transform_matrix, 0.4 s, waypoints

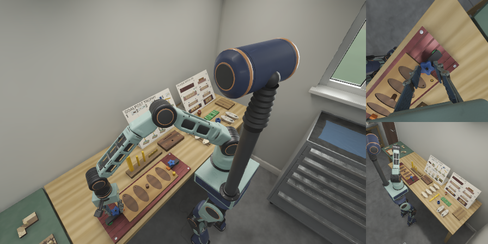R 300 518 79, 1 0 -100, 52 86 1, 42. Base. Camera -179 559 942, 51 -56 -65, -74 -67 0
matrix: -0.856 0.517 0.005 0.300 0.517 0.856 0.004 0.518 -0.002 0.007 -1.000 0.079; gripper: 0.042
base: 0.000 0.000 0.000

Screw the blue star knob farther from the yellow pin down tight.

matrix: -0.252 0.968 0.006 0.300 0.968 0.252 0.002 0.517 0.001 0.007 -1.000 0.079; gripper: 0.033
